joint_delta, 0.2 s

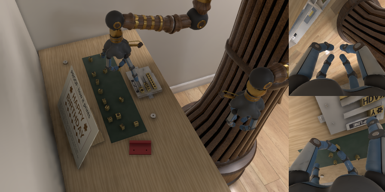R joints -10 1 15 107 0 -107 -28, 536 -280 891, 1 0 -100, 92 38 0, 11, tips 0 -14 164, 121 0 175, 0 16 164, -121 0 175. L joints -5 -50 1 137 1 -87 94, 177 240 874, 0 0 -100, -1 -100 0, 34, tips 0 27 179, 27 0 179, 0 -27 178, -27 0 179. Torso joints 558. Base. Camera 826 638 1844, -27 -57 -78, -91 42 0

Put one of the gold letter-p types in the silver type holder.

R490487481513503497266489t500511490i496500501m500481485r505500502 L500500500500500500500501t500500500i500500500m500499500r500500499 B500500500
